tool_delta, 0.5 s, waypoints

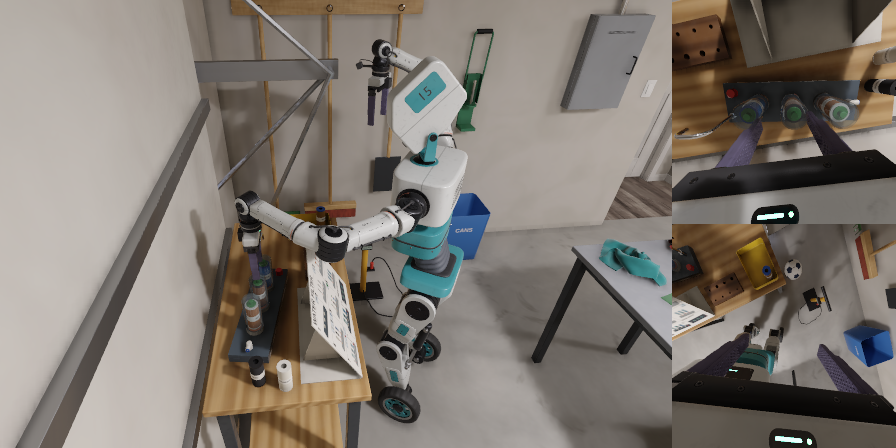R 172 564 1575, 0 100 0, 45 0 89, 128. L -263 895 1023, 1 100 0, 7 0 -100, 82. Base. Camera 1105, 0 57 82, 100 -1 0

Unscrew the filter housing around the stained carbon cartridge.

R500500500 L497521506499500506500
